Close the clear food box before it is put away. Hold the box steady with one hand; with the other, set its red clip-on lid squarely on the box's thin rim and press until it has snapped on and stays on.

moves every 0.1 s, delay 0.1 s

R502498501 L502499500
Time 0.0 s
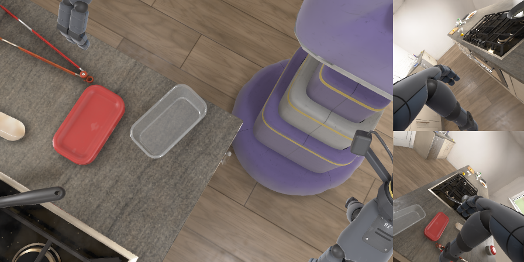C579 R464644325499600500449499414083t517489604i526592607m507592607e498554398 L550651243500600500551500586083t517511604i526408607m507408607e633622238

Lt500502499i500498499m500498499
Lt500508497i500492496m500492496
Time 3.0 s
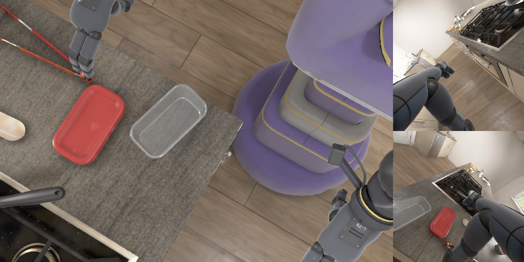C579 R464667325499600500449499414083t517469590i526613592m507613592e494586408 L550674243500600500551500586083t517530590i526387592m507387592e631656242

R502518500e498526502 L502518501e496531504
R502517500e499526502 L502518500e495531505
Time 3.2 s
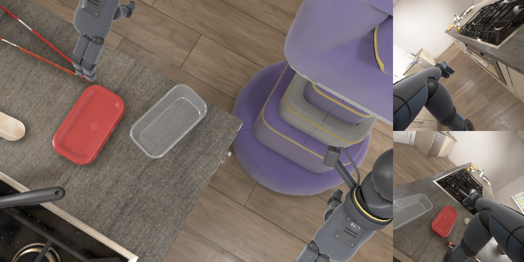C579 R464671325499600500449499414083t517469590i526613592m507613592e494591409 L550678243500600500551500586083t517530590i526387592m507387592e630663243

R502514501e500524503 L502515501e493531506
R502509501e501519503 L501508501e492526507
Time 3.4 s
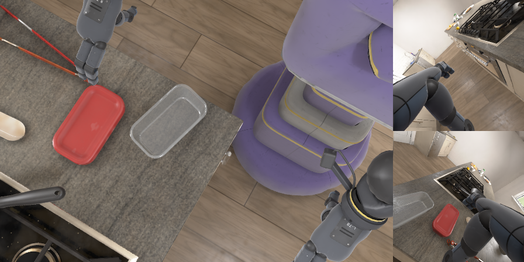C579 R464675325499600500448499414083t517469590i526613592m507613592e494597409 L550683243500600500551500586083t517530590i526387592m507387592e629670244

Re500511502 Le495515507
L502499501
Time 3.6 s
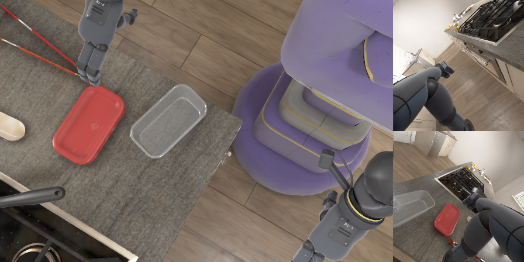C579 R464677325499600499448499414083t517469590i526613592m507613592e494601410 L550684243500600500551500586083t517530590i526387592m507387592e627676246

hold
hold
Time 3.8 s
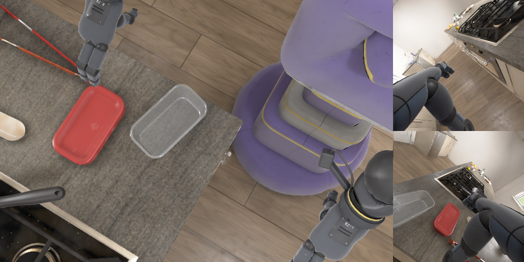C579 R464677325499600499448499414083t517469590i526613592m507613592e495602411 L550683243500600500551500586083t517530590i526387592m507387592e627677247

hold
R500500499500497501500 L500500502499502500500
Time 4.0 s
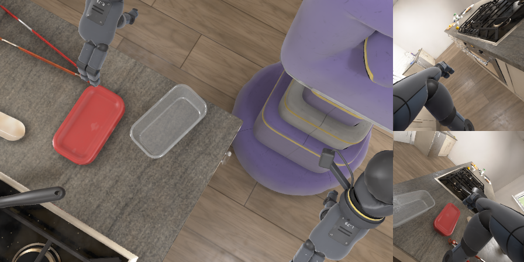C579 R464677325499600500448499414083t517469590i526613592m507613592e494602410 L550684243500600500551500586083t517530590i526387592m507387592e627677247

R500501498499495501500 L498500506497504500500e501495496
R498503496499491501500 L495501511494507501500e501490493
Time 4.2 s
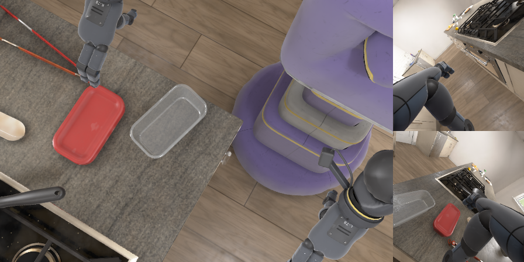C579 R463677325498600499451499413083t517469590i526613592m507613592e494602410 L550684244500600499553501585083t517530590i526387592m507387592e627677247

R497505493499488501500 L493501514492509501500e500487491
R495507491499485502500 L491502517490512500500e498487493
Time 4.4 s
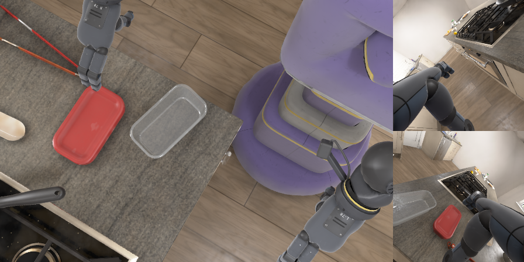C579 R462678324498600499458498409083t517469590i526613592m507613592e493603410 L548684246499600493558506581083t517530590i526387592m507387592e627675245

R495508490498483502500 L489502519489514500500e495491497
R494507490498482503500 L488502521489515501500e494496501
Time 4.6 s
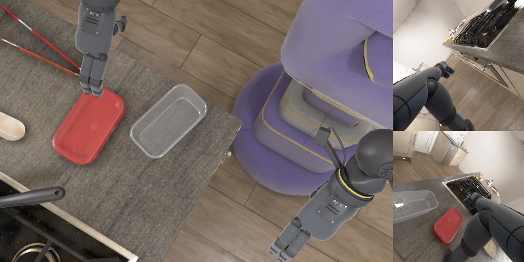C579 R461680322497600498469497405083t517469590i526613592m507613592e491607409 L545685250498599485565512575083t517530590i526387592m507387592e627672244

R494508490498481503500 L488502522488515501500e493498502
R495508490498481503500 L489502521488514501500e493497502
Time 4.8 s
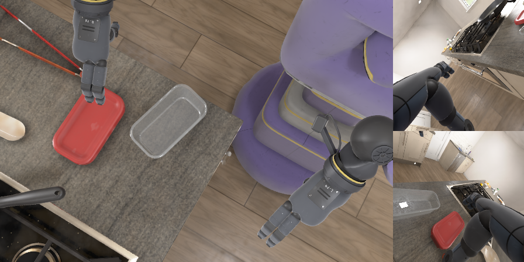C579 R459682319495600496482495402083t517469590i526613592m507613592e488614409 L542686255495597477573519565083t517530590i526387592m507387592e625672244

R495508490498481503500 L489503520489514501500
R494507490498482503500 L489502520489514501500
